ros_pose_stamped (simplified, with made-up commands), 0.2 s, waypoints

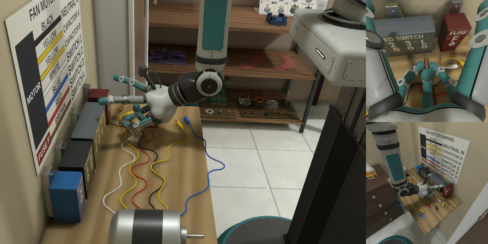R 602 57 57, 82 -8 -56, -51 -54 -67, 86, tips 0 -119 127, 112 -36 129, 7 11 146, 13 -17 93, -12 -5 146. Base. Camera 492 847 556, -4 -85 -53, -100 1 7
pose: {position: {x: 0.6023, y: 0.0571, z: 0.0567}, orientation: {x: -0.766, y: 0.440, z: -0.427, w: 0.192}}
gripper: {position: 0.0858}
thumb: {thumb_x: 0.0000, thumb_y: -0.1188, thumb_z: 0.1273}
index: {index_x: 0.1122, index_y: -0.0361, index_z: 0.1292}
middle: {middle_x: 0.0068, middle_y: 0.0106, middle_z: 0.1457}
ring: {ring_x: 0.0129, ring_y: -0.0168, ring_z: 0.0933}
little: {little_x: -0.0118, little_y: -0.0054, little_z: 0.1462}
base: {forward: 0.0000, left: 0.0000, turn_left: 0.000}

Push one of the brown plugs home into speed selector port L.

pose: {position: {x: 0.6118, y: 0.0575, z: 0.0566}, orientation: {x: -0.767, y: 0.440, z: -0.426, w: 0.191}}
gripper: {position: 0.0828}
thumb: {thumb_x: 0.0000, thumb_y: -0.1189, thumb_z: 0.1271}
index: {index_x: 0.1122, index_y: -0.0360, index_z: 0.1292}
middle: {middle_x: 0.0038, middle_y: 0.0072, middle_z: 0.1435}
ring: {ring_x: 0.0128, ring_y: -0.0168, ring_z: 0.0939}
little: {little_x: -0.0082, little_y: -0.0019, little_z: 0.1434}
